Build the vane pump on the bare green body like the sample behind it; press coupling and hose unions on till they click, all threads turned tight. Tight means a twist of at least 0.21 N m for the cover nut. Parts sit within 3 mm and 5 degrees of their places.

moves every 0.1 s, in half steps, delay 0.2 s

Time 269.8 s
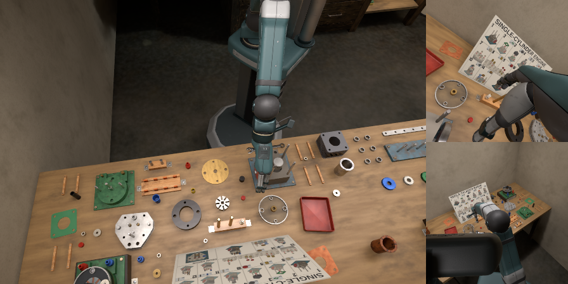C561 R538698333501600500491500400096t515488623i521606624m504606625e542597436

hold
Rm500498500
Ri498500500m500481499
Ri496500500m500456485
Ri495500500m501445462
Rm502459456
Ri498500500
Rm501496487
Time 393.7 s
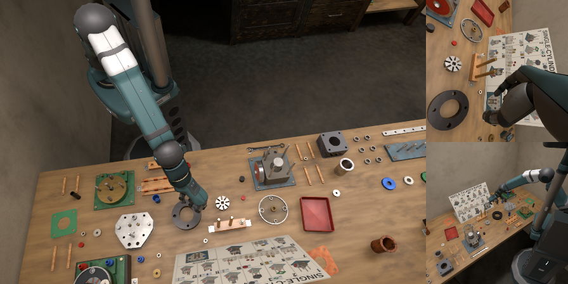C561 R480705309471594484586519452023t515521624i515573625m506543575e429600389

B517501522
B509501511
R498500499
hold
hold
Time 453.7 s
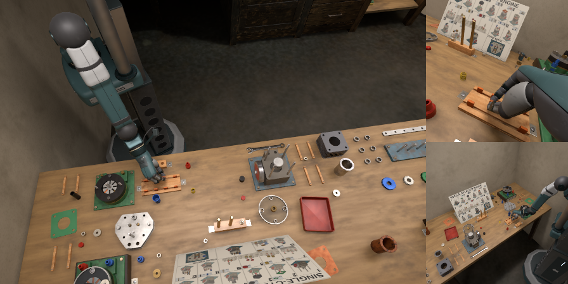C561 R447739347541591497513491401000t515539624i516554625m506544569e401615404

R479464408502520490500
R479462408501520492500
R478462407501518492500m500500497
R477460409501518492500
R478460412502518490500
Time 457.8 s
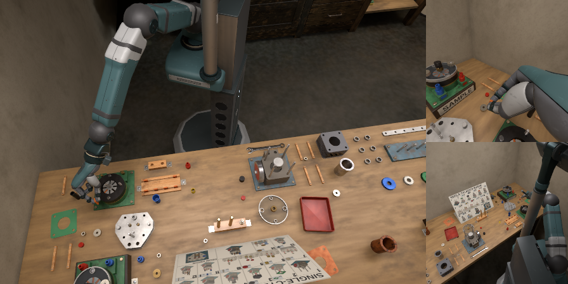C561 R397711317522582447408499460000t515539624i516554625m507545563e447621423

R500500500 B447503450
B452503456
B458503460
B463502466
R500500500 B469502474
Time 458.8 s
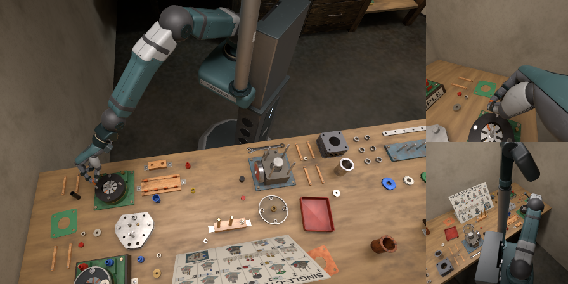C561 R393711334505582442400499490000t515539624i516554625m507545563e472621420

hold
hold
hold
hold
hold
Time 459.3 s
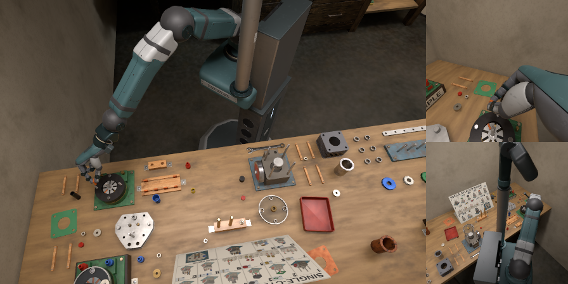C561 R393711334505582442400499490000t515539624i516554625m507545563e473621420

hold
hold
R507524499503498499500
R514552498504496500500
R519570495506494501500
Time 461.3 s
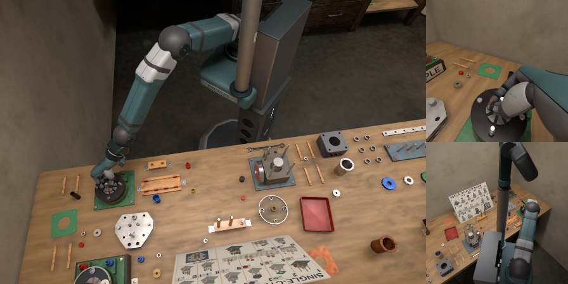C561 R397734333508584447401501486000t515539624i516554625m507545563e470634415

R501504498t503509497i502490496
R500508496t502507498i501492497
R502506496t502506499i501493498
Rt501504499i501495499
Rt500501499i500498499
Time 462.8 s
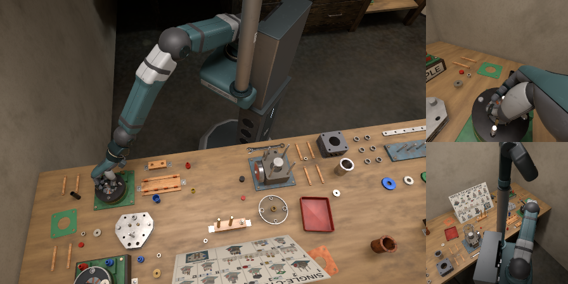C561 R397733332509584447401501486004t516533624i516559625m507545563e470634415

R522452501511482514500m500499504
R528472501516476518500t500499501m500499508
R530490500515474520500
R530498500514474522500
R530498500514474522500m500500502
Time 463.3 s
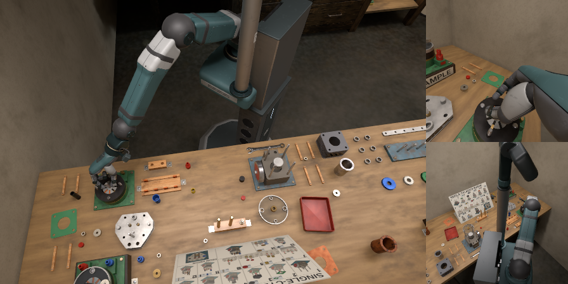C561 R403722333505590456405490469009t515530624i515564625m507544571e474624417

R532498501514474522500m500500502
R533500499516474523500
R533500499517474521500
R532500501515474520500
R532498501514474522500
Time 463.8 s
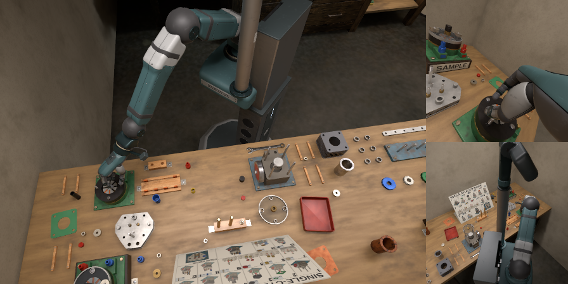C561 R410722334496595468418479447009t515530625i515564625m507544574e477620416

R532498501514474522500
R532500501514474522500
R532500501514474522500
R532500501514474524500
R534502502514476524500
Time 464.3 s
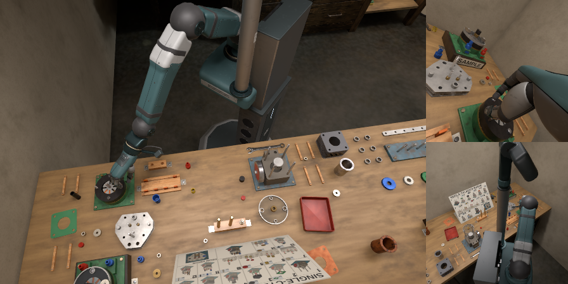C561 R417722335482596479438473426009t515530625i515564625m507544574e481617416

R532500501514476524500
R532500501514476524500
R534500502514476524500
R533502504514476524500
R531500503514476524500
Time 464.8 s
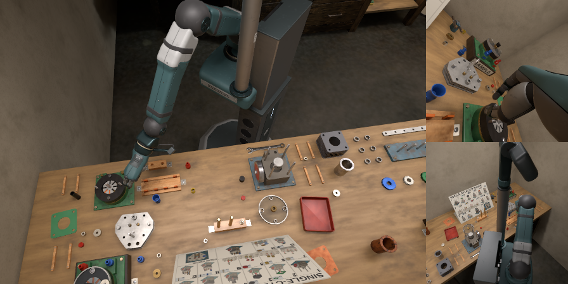C561 R425722335465593485463472411009t515530625i515564625m507544574e485614416

R532500501514476524500
R533502504514476524500
R531502503513476525500
R531502503513476525500
R531506503511478525500
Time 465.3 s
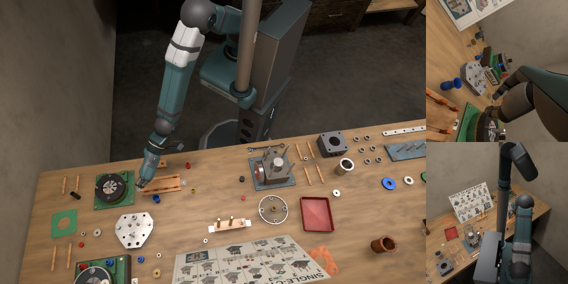C561 R433722336448585487490479403009t515530625i515564625m507544574e489611415

R531526503511478525500
R529552504510480522500
R518580504507488514500
R508594501504494506500
R503584499
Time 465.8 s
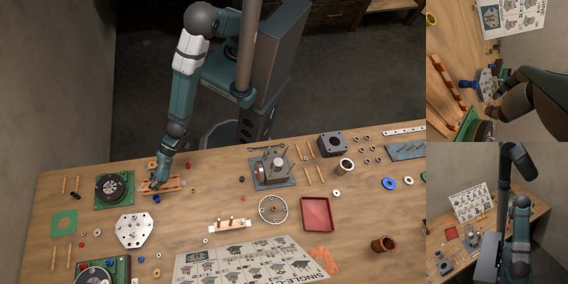C561 R440730337434573483513489401009t515530625i515564625m507544574e491613412

R503562499
R502534501
R502512501
hold
hold
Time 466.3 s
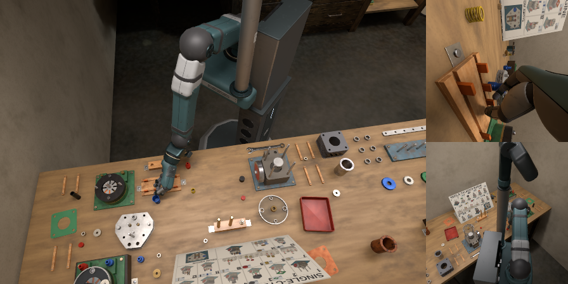C561 R440746337433572483515490402009t515530625i515564625m507544574e487628404

Rt500506500i501497501
hold
Rt500506500i501496500
Rt499506500i500494500
Rt500505500i500494500
Rt500506500i500494500
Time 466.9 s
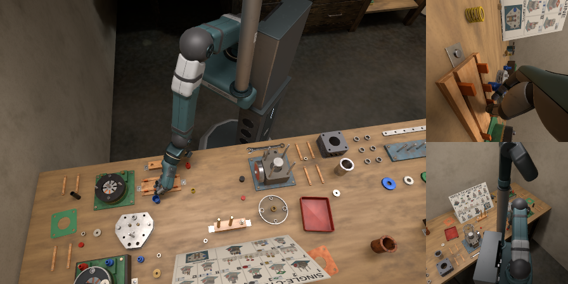C561 R441746337433572483515490402002t516535625i516561626m507544574e487627404

Rt500503499i501493499
Rt500506498i501494498
Rt501511496i502490496m500500497
Rt502516494i503487494
R498488510500502500500i502487495m500500497
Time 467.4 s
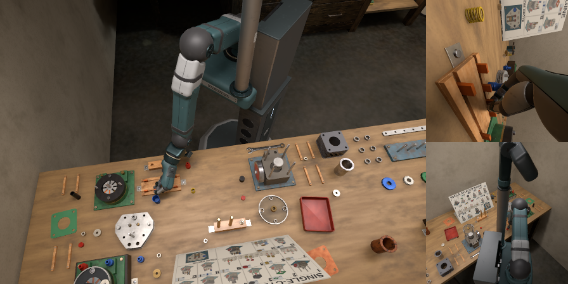C561 R441746337433572483515490402000t515539625i516555626m507544574e487627404

R495468526501504498500m500500497
R490452548501508498500t501514495i502486495m500500497
R484446572500512496500m500500497
R481448588500516496500
R478448593500516496500m500500497
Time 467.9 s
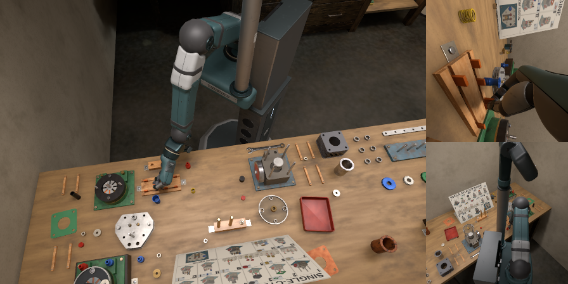C561 R439739344433573485511490401000t516541624i517555626m507544569e487618411

R478448593502516496500
R477448592502518496500
R476448594501520494500m500500497
R476448594501520494500
R477448592502520496500
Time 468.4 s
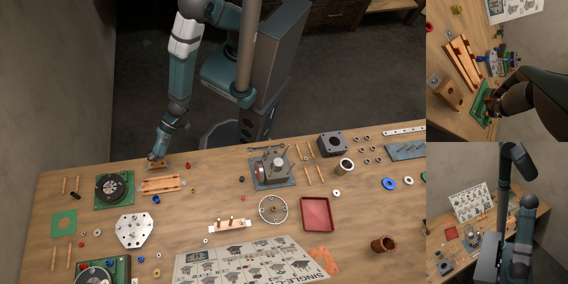C561 R435727366435576494497490401000t516541624i518555626m507544566e488605423

R477448592502520496500
R478454584500520496500
R481464568499516497500
R487476545501510498500
R493490521
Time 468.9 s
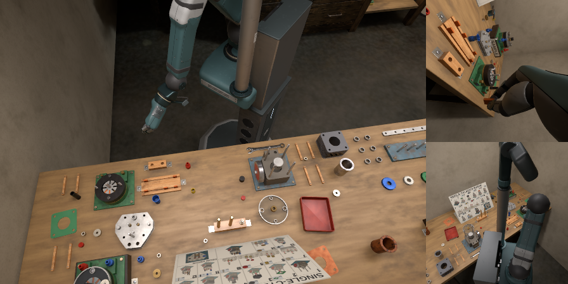C561 R430713390439579505479490403000t516541624i518555626m507544563e493592440

hold
hold
R497500501
Rt503514495m500501499
hold
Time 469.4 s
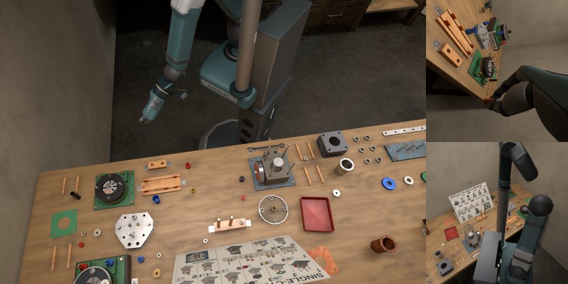C561 R429711396440579508474491404000t516541624i518555626m507544563e494590444

hold
R498498499
hold
R499500502
hold
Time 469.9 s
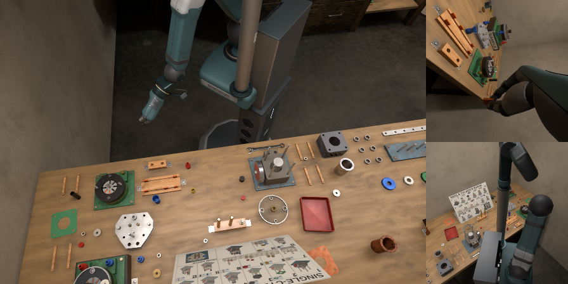C561 R428710396439579509474491404000t516541624i518555626m507545562e494590444

R500500500500500500500 B500500500
B503500504
B509500510
B517500515
B524500517
B530500520
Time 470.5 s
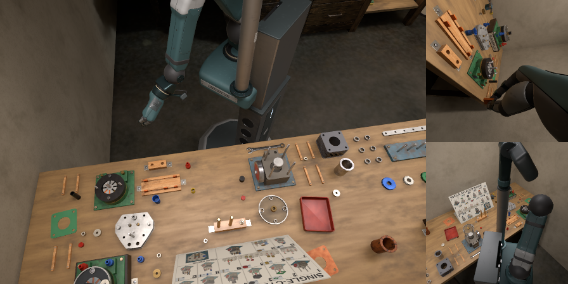C561 R429710394439579507477491403000t516541624i518555626m507545562e493590444

R500500500 B536500526
B542500532
B548500539
R500500500 B553501547
B557501554
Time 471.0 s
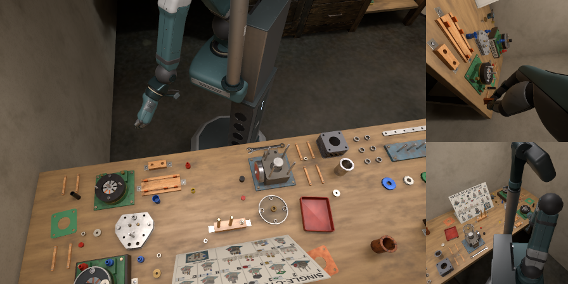C561 R423710390439579500489491401000t516541624i518555626m507545562e481590447

B561502558
B564502563
B568503568
B570503571
R501500498 B572504574
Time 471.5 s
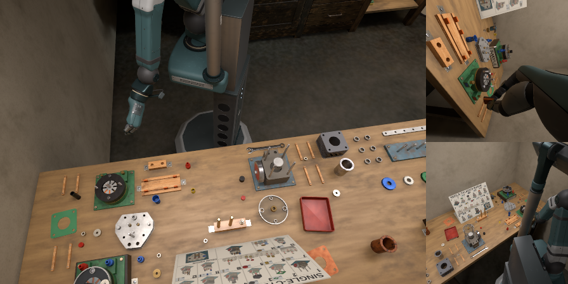C561 R412710382441579485512491401000t516541624i518555626m507545562e453590451

B572504576
B573504576
B573505575
B573505576
B571505573
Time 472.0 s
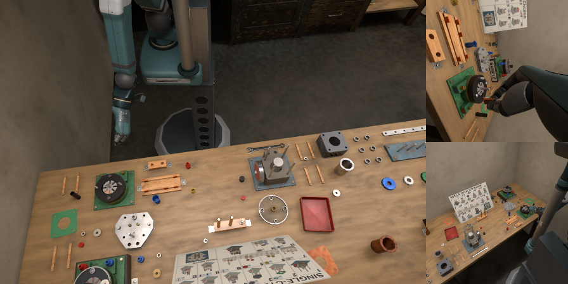C561 R405710369447579470539491408000t516541624i518555626m507545562e425590447

B568504569
B565504565
R502500501 B561504563
B558504560
B553503553
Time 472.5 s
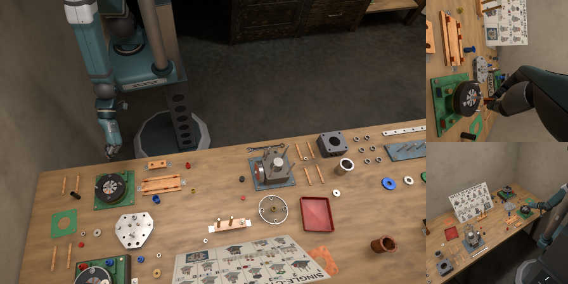C561 R401710355457579457561491422000t516541624i518555626m507545562e400590436

B549503547
R500500500 B543502543
B537502536
B530501530
B524501523
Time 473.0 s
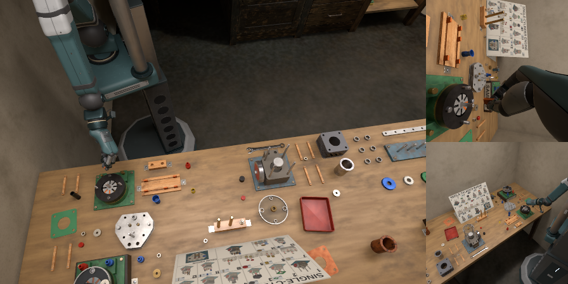C561 R401710346465579450574491434000t516541624i518555626m507545562e388590427

B517501516
R499500502t504514495 B511501510
hold
hold
hold
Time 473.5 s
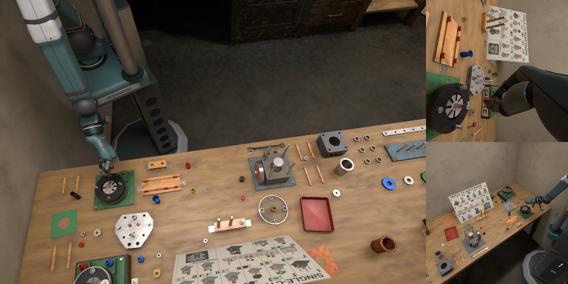C561 R400711341469579447579491440000t517541624i518555626m507545562e381590421

hold
hold
hold
hold
hold
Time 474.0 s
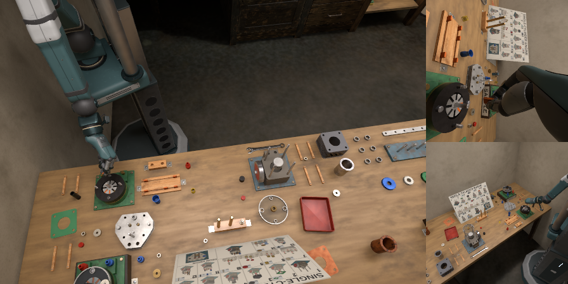C561 R400711341469579447579491440000t518541625i518555626m507545562e381590420

hold
R498524499497500501500 B500500500
R497550501496498500500
R496572498493498501500
R496580498493498501500
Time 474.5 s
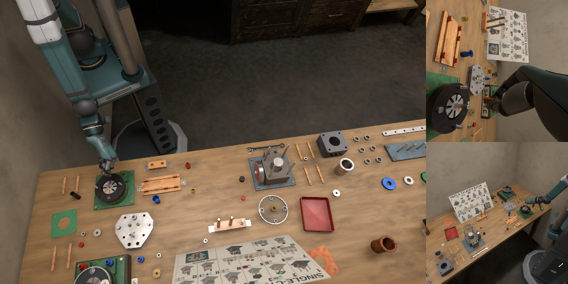C561 R400714341469578446579490440000t518541625i518555626m507545562e383593415

R496570500495498502500t502514495
R497550501
R499526502498500499500
hold
hold
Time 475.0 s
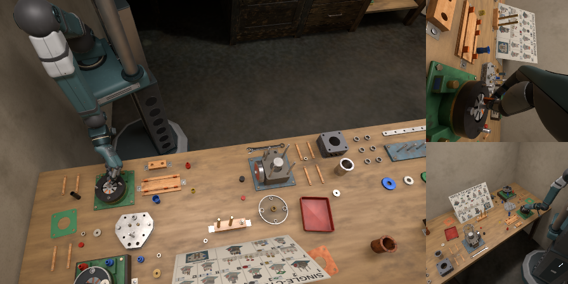C561 R400730341469576443580489441000t517541625i518555626m507545562e386604402

hold
hold
R500504500
R500508500498500499500
R500512500
R500510500
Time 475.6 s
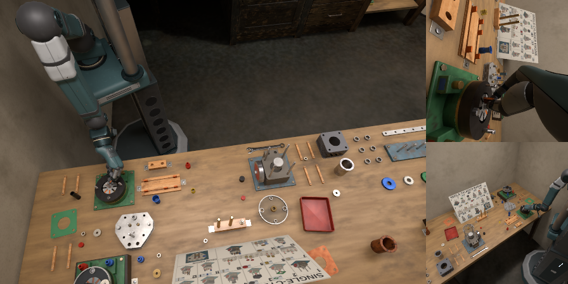C561 R400732341469575442580488441000t517541625i518555626m507545562e387606401

R500506500
hold
hold
hold
R501504503t501511496i500488495
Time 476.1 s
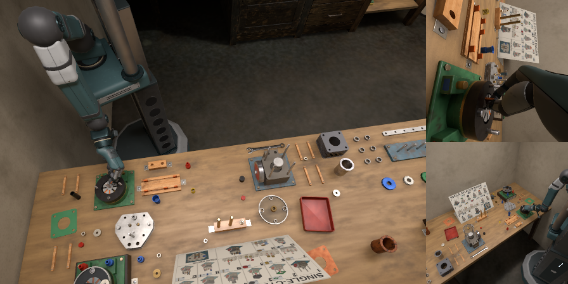C561 R400733341469575442580487441000t517541625i518555626m507545562e387608399

R503508503t501509497i500490496
R502506501t501508498i500491497
Rt502508498i501493498m500500501
R499502497t502507498
Rt502505498i501495498
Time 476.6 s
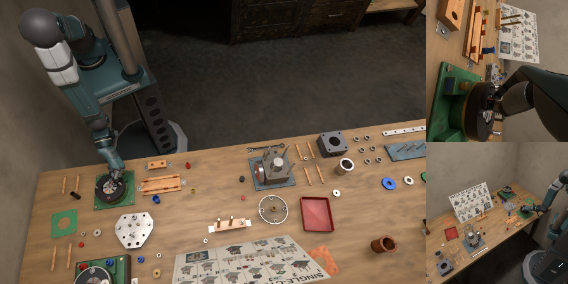C561 R400734341469575442580487442000t516540625i516555626m507545562e387608399

R500500500t500502499i500498499
Rt500499500i500501500m500500499
Rt500497500i500503500
Rt500495500i499505500
Rt500493500i499506500m500500502
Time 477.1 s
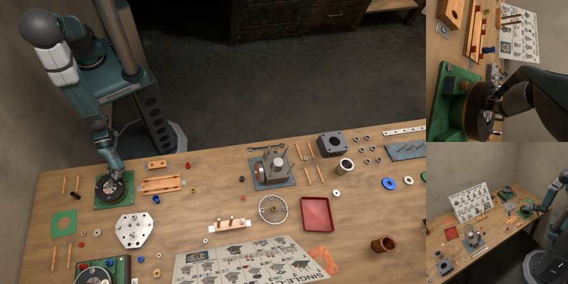C561 R400734341469575442580487441000t516538625i516556626m507545563e387609399

Rt500495500i500503500m500499507
Rt500498500i500501500m500499505
R500494500t500497500i500504500m499499507
R503468499501500498500i499505500m499500505
R510442498502502495500m500500505
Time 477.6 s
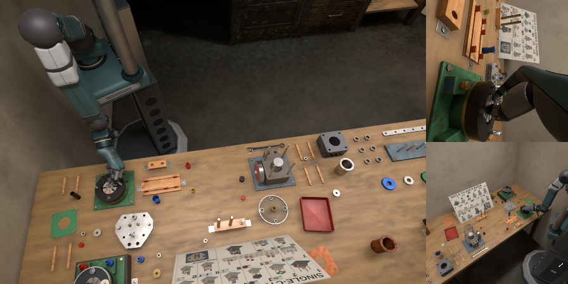C561 R400734341469575442580487441005t516532625i516560625m507544569e387608399

R525442498509506484500m500500502
R540458498514512473500i499500500m500500502
R550476496516514470500i500499500
R551490494517514471500
R551496494517516471500
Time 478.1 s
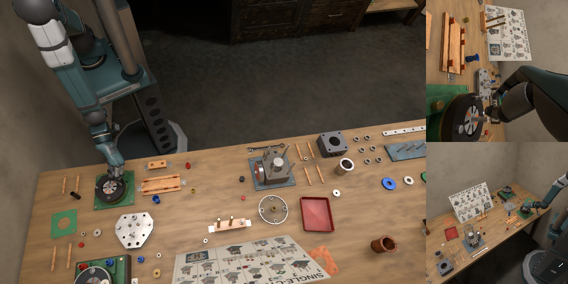C561 R407723341477583449574481435009t515530625i515564625m506544574e386599408

R553498495518516469500
R552498497517516471500
R552498497519516471500
R552498497519516471500
R553498495518518473500
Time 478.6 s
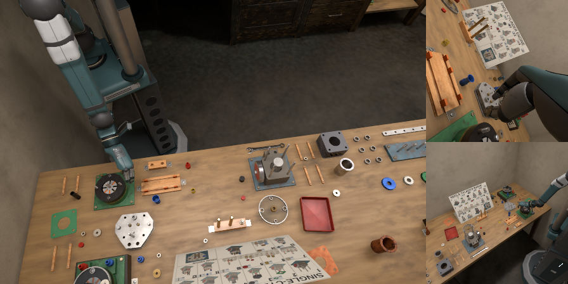C561 R422722340497595468555475421009t515530625i515564625m506544574e391599410

R553498495518518473500
R550500496518518473500
R550502496520520474500
R552508497520520474500
R550532496519520476500
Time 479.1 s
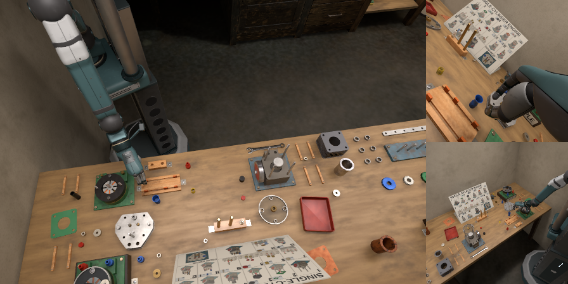C561 R435723339515597482537478410009t515530625i515564625m506544574e394600410

R547560497519518478500
R540582498515516480500
R531590499511512485500
R517576501506508492500
R504554500
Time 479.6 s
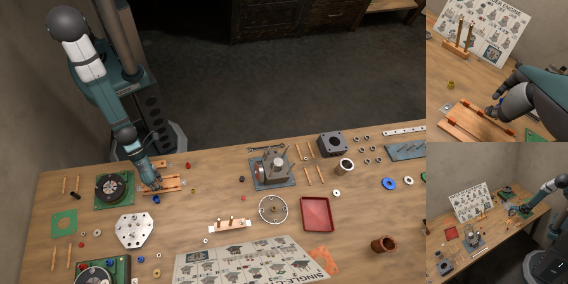C561 R448739338533594495516489402009t515530625i515564625m506544574e404614401

R499528502
hold
R500500500500500500500
hold
Rt499505500i500495500
hold
Rt500506500i501495500
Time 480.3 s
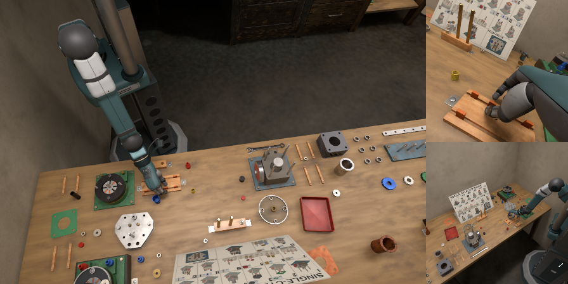C561 R449746338535594496515490402008t516530625i515564625m506544574e406620398

Rt500505500i501494500
Rt500505500i501495500
Rt500505500i501494500
R500494500t500502499
R499472497t501506497i501493497m500500499
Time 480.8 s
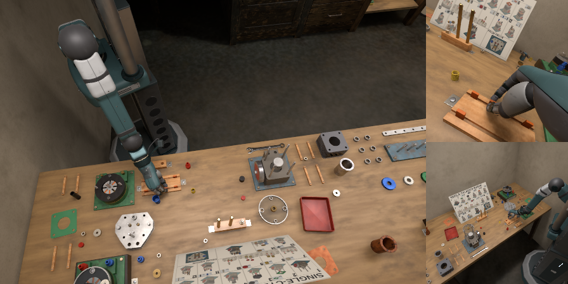C561 R449746338535594496515490402000t515538625i516556626m506544574e406620398

R497448488501504498500t501511495i501489495m500500497
R489440460501514492500t502515495i502488495
R483444434504522486500m500500497
R482446418505526485500t502513496m500500497
R480446417505526483500i502487495m500500497
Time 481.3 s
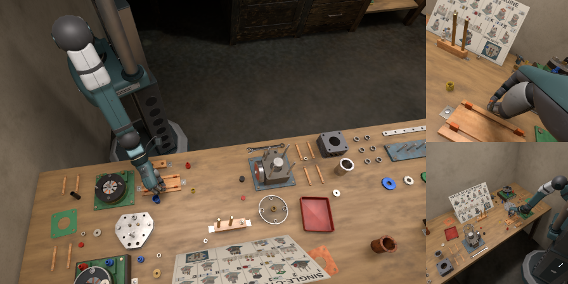C561 R448737335537593495510490401000t515539624i516554625m506544572e403614400

R479442419503526484500m500500497
R478440420503524484500
R479440423503522484500m500500497
R480442428503522484500
R483452440503518488500m500500497
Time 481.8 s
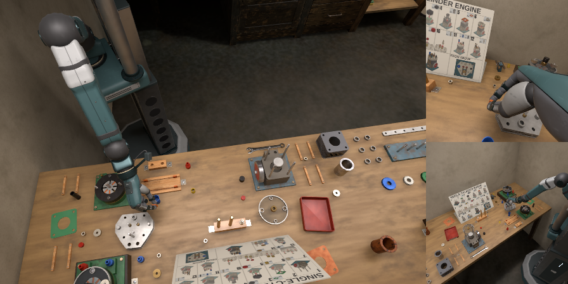C561 R444722313549587489486495401000t515540624i517554626m506544568e397612399

R487466455501512492500
R493482477500506496500
Rm500501498
R498498499
hold
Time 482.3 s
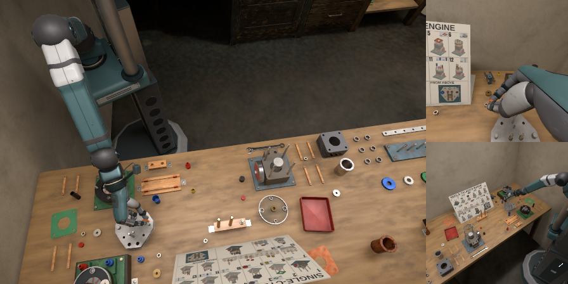C561 R441711299555582484472499404000t515540624i517554626m506544564e394612398

hold
B496500496
B490500489
B483500480
B475501473
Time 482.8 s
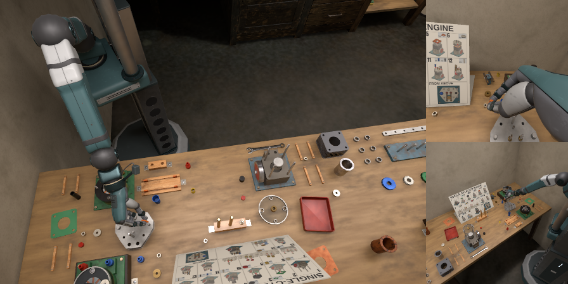C561 R440711299555582483471499404000t515540624i517554626m506545563e394612398

R497500501 B468501465
B462501459
R500498500 B456502453
B450502445
B445503439
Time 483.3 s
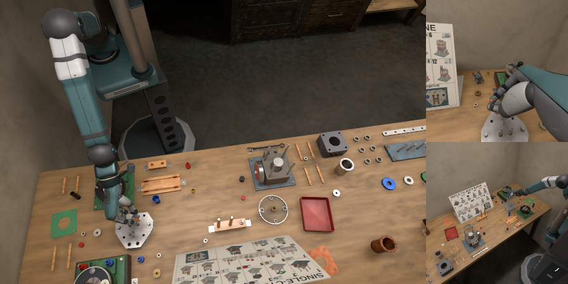C561 R433711300552582476460499408000t515540624i517554626m506545563e398612404

R500500500 B441504434
Rt503512496 B437504429
B433504428
B431505424
R499500502 B428505420
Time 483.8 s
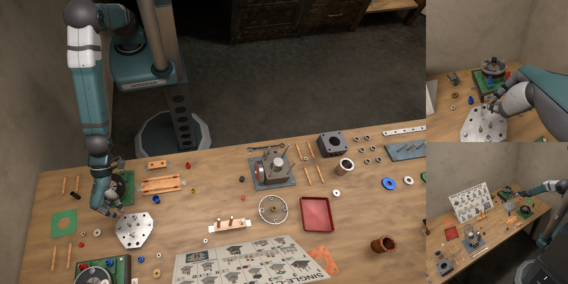C561 R419711306545582464439499421000t516540624i517554626m506545563e410612414

R497500501 B428506420
B427506420
B427506420
B428505423
B430505424
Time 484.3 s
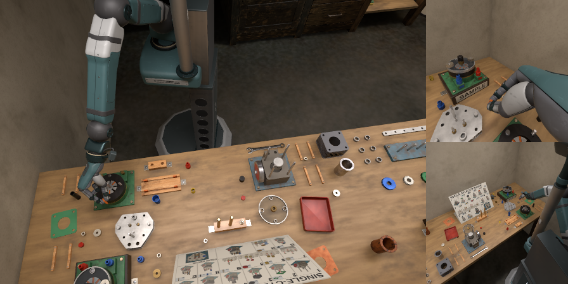C561 R403711319531582451416499446000t516540624i517554626m506545563e432612425

B433505425
B436505428
B440505434
B443504439
R500500500 B448504446
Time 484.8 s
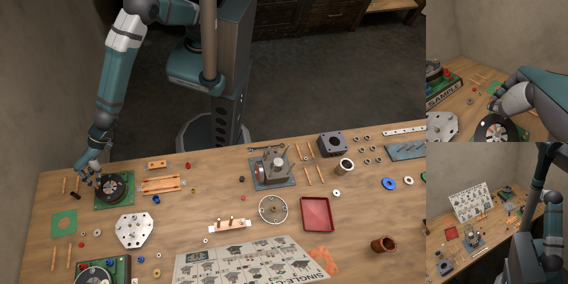C561 R395711332517582445405499468000t516540624i517554626m506545563e447612427

B455503452
B461503458
R498500499 B467502466
B473502474
B480501483
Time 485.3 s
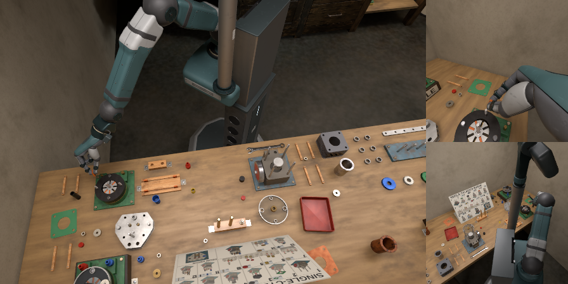C561 R390711343506582443401499488000t516540624i517554626m506545563e461612426

R500500500 B487501490
B495501497
hold
hold
hold
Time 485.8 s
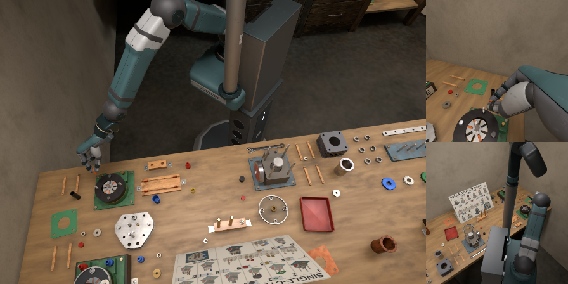C561 R391711344504582442400499492000t516540624i517554626m506545563e467612423

R502500501
hold
hold
hold
hold
